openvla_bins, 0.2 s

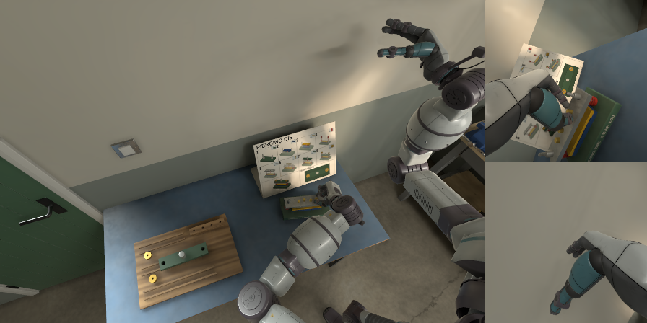R 425 -361 723, -91 -33 25, 41 -80 45, 119, tips 21 -14 152, 30 130 154, 6 130 155. L 348 166 1135, -38 35 86, -30 83 -47, 6, tips 22 -40 153, 24 -75 155, 9 -56 79. Base. Camera 1156, -3 -55 -83

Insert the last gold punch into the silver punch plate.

128 128 128 128 128 128 255 128 128 128 128 128 128 128 128 128 128 128 128 128 128 128 24 128 129 128 128 128 128 128 128 128 128 128 128
